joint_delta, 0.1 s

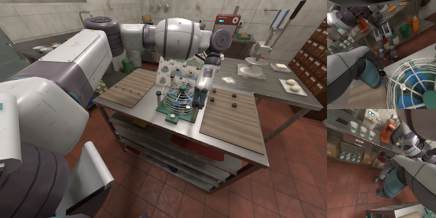R joints 167 53 -136 89 -46 115 32, 620 -439 284, 0 0 -100, -100 9 0, 36, tips 21 30 153, 30 86 155, 6 86 155. L joints 132 51 -101 100 131 -96 -106, 618 226 144, 0 0 -100, 90 44 0, 27, tips 28 -35 153, 30 -85 155, 5 -79 154. Torso joints 361. Base. Head 45 45. Camera 216 57 493, 50 50 -70, 71 -71 0

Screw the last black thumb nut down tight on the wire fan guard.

R500500500500500500500501t499500500i500500500m500500500 L500500500500500500500511t495505500i501498499m501490500 B500500500 E499500
